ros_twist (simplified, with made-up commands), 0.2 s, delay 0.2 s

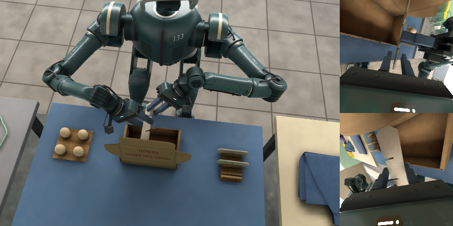R 455 -24 142, 1 70 -71, -1 -71 -70, 44. L 401 -1 147, 34 -67 -66, -1 -71 71, 26. Base. Camera 959 85 1189, -47 -2 -88, -11 99 4

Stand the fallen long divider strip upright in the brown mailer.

right_twist: {linear: {x: 0.000, y: 0.000, z: 0.000}, angular: {x: 0.00, y: 0.00, z: 0.00}}
right_gripper: {position: 0.042}
left_twist: {linear: {x: 0.000, y: 0.000, z: 0.000}, angular: {x: 0.00, y: 0.00, z: 0.00}}
left_gripper: {position: 0.018}
cmd_vel: {linear: {x: 0.000, y: 0.000}, angular: {z: 0.00}}
